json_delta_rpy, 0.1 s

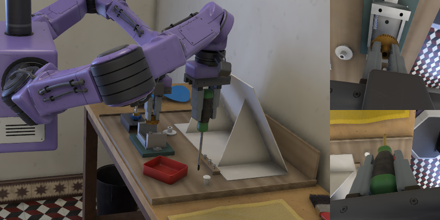R 453 -246 1074, 0 1 -100, -98 -20 0, 30. L 432 119 932, 0 0 -100, -100 -7 0, 15. Base. Camera 29 -1315 1486, 28 90 -34, 96 -27 7

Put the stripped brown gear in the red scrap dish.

{"right": {"grip": 0.00}, "left": {"position": {"x": -0.9, "y": -23.9, "z": 0.4}, "grip": 0.00}}
